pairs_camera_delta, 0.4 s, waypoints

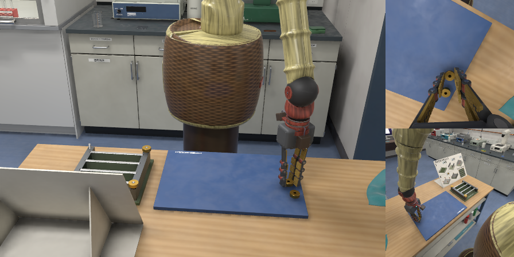R 281 146 1225, -1 88 48, 92 -18 34, 26. Base. Camera 749, 0 -88 -48

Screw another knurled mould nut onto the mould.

position x=-16 y=-55 z=-25 rotation rx=-0.1 ry=-3.3 rz=-1.9 grip=-26 | base forward=+0 left=+0 turn_left=+0.0
